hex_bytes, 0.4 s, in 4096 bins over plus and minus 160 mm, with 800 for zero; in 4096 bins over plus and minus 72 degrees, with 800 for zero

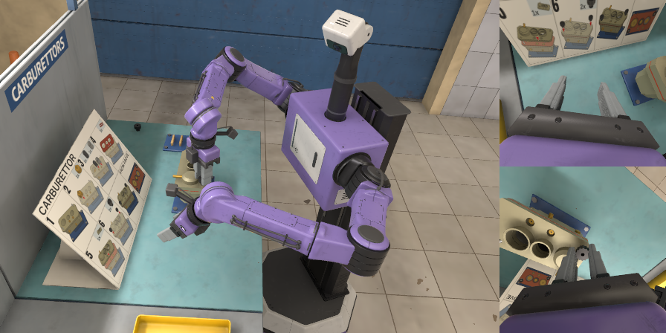R -69 783 888, 1 100 0, 63 0 -78, 24. L -135 815 718, -57 77 28, 44 0 90, 60. Base. Camera 929, 5 64 77, 100 -8 0

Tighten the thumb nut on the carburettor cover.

8037F980C7F77FFC57DBD8008008008008008005C3800800800
